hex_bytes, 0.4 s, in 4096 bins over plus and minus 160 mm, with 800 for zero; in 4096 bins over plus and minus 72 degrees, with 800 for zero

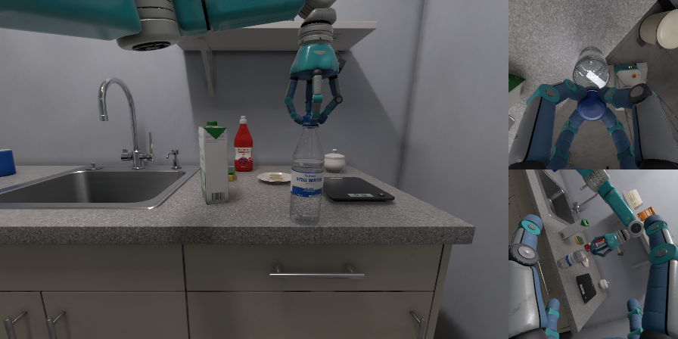R 230 -112 38, -59 7 80, 76 -27 59, 126, tips 0 -73 123, 72 0 123, 0 72 123, -72 0 123. L 112 -2 450, 2 100 1, 100 -2 -8, 24, tips 0 16 121, 19 0 120, 0 -21 121, -19 0 120. Camera 209, 0 21 98, 100 0 0

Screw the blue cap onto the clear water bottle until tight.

8008008008008008000008008008008008008008008008008008008007F17F88167F57FAC71EE2800800800800800800800800800800800800
